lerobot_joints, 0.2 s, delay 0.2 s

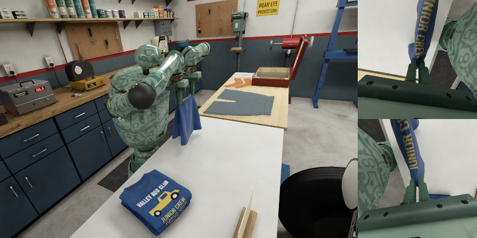R joints 125 26 -74 121 -102 121 -32, 357 -63 289, -1 5 -100, 100 1 -1, 8. L joints 143 36 -93 126 159 -102 30, 353 101 287, 0 -6 -100, -100 1 0, 7. Torso joints 238. Base. Camera 790 -806 631, -46 77 -45, 88 47 -8
{"right_j1.pos": 124.7, "right_j2.pos": 26.2, "right_j3.pos": -74.3, "right_j4.pos": 120.6, "right_j5.pos": -101.5, "right_j6.pos": 120.7, "right_j7.pos": -31.7, "right_grip.pos": 7, "left_j1.pos": 142.7, "left_j2.pos": 35.8, "left_j3.pos": -92.9, "left_j4.pos": 126.0, "left_j5.pos": 159.4, "left_j6.pos": -102.1, "left_j7.pos": 30.1, "left_grip.pos": 6, "t1.pos": 238.2, "forward.pos": 0.0, "left.pos": 0.0, "turn_left.pos": 0.0}

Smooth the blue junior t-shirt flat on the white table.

{"right_j1.pos": 121.8, "right_j2.pos": 24.3, "right_j3.pos": -75.9, "right_j4.pos": 121.6, "right_j5.pos": -103.9, "right_j6.pos": 117.9, "right_j7.pos": -28.7, "right_grip.pos": 8, "left_j1.pos": 139.6, "left_j2.pos": 38.3, "left_j3.pos": -93.9, "left_j4.pos": 129.3, "left_j5.pos": 154.8, "left_j6.pos": -100.5, "left_j7.pos": 29.8, "left_grip.pos": 7, "t1.pos": 238.2, "forward.pos": 0.0, "left.pos": -0.2, "turn_left.pos": 0.0}
